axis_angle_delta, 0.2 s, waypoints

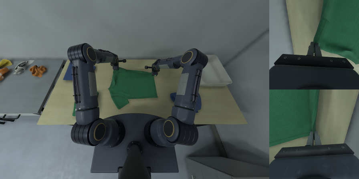R 639 -192 52, 36 0 -93, 93 0 36, 4. L 669 172 106, 39 0 -92, -92 -1 -39, 3. Base. Head 0 62. Camera 39 0 813, 47 0 -88, 0 -100 0

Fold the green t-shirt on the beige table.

right position: -0.4 0.0 0.8; rotation: 0.00 -1.00 0.00 2.4; gripper: 0.2
left position: -2.5 -0.1 1.1; rotation: 0.00 -1.00 0.00 1.4; gripper: 0.0
base: 0.0 0.0 0.0
head: 0.1 0.0
